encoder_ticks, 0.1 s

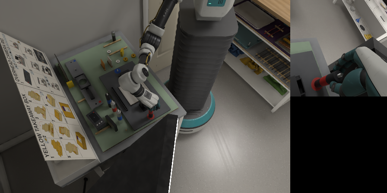R joints 31 25 79 60 -101 -69, 504 -307 950, 0 0 -100, 26 97 0, 21, tips 15 28 125, 24 65 125, 6 64 125, -10 40 66, -21 39 59. Torso joints 448. Base. Camera 1063 -298 1948, -52 -4 -85, -6 100 -1
2401,2335,2948,2733,902,1259,21,15,28,125,24,65,125,6,64,125,-10,40,66,-21,39,59,448,0,0,2048

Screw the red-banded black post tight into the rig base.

2302,2353,3084,2674,1040,1526,4,16,42,121,23,61,124,6,60,123,-10,40,64,-20,39,56,448,0,0,2048
